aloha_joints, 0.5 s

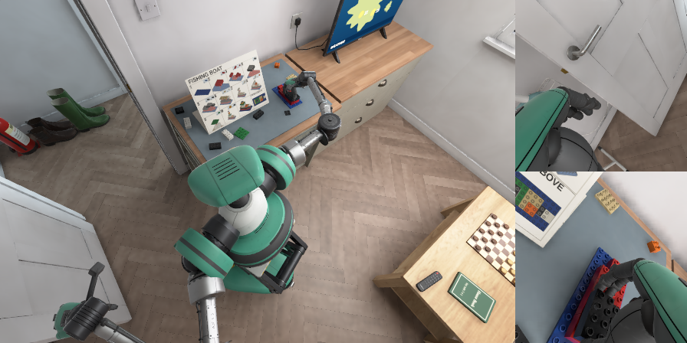R joints 90 116 -81 74 106 -54 -25, 301 -769 70, -8 -6 -99, 93 -36 -6, 57, tips 14 10 124, 24 82 125, 6 82 125, -10 43 56, -22 42 51. L joints 95 145 -43 131 104 -83 33, 244 500 266, 0 1 -100, -77 -64 0, 96, tips 15 12 123, 21 -106 124, 4 -106 125, -13 -107 122, -28 -104 102. Torso joints 145. Base. Camera -94 210 1054, 23 -40 -88, -82 -57 4
[1.657, 2.530, -0.744, 2.282, 1.822, -1.451, 0.580, 1.00, 0.015, 0.012, 0.123, 0.021, -0.106, 0.124, 0.004, -0.106, 0.125, -0.013, -0.107, 0.122, -0.028, -0.104, 0.102, 1.567, 2.023, -1.408, 1.300, 1.859, -0.951, -0.435, 0.59, 0.014, 0.010, 0.124, 0.024, 0.082, 0.125, 0.006, 0.082, 0.125, -0.010, 0.043, 0.056, -0.022, 0.042, 0.051, 0.145, 0.000, 0.000, 0.000]

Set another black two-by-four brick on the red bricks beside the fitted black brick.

[1.657, 2.530, -0.744, 2.282, 1.821, -1.451, 0.580, 1.00, 0.015, 0.012, 0.123, 0.021, -0.106, 0.124, 0.004, -0.106, 0.125, -0.013, -0.107, 0.122, -0.028, -0.104, 0.102, 1.572, 2.029, -1.428, 1.304, 1.867, -0.935, -0.443, 0.44, 0.017, 0.052, 0.113, 0.022, 0.060, 0.121, 0.006, 0.060, 0.119, -0.010, 0.043, 0.056, -0.022, 0.042, 0.052, 0.145, 0.000, 0.000, 0.000]
